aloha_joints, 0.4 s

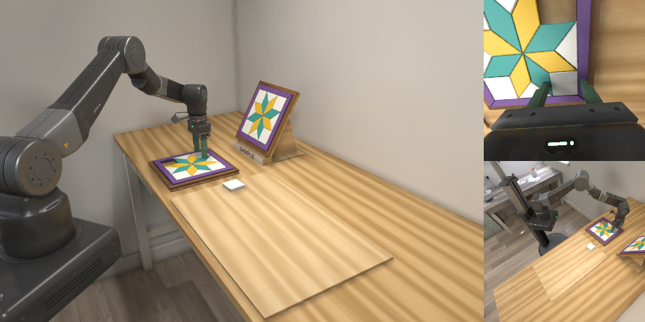R joints -6 74 38 0 67 42, 778 9 36, 0 0 -100, 59 80 0, 63. Torso joints 502. Base. Camera -387 -709 584, 83 39 -40, 41 -91 -4
[-0.103, 1.297, 0.671, 0.002, 1.175, 0.738, 0.57, 0.502, 0.000, 0.000, 0.000]

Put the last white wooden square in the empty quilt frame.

[-0.102, 1.281, 0.671, 0.002, 1.191, 0.737, 0.62, 0.502, 0.000, 0.000, 0.000]
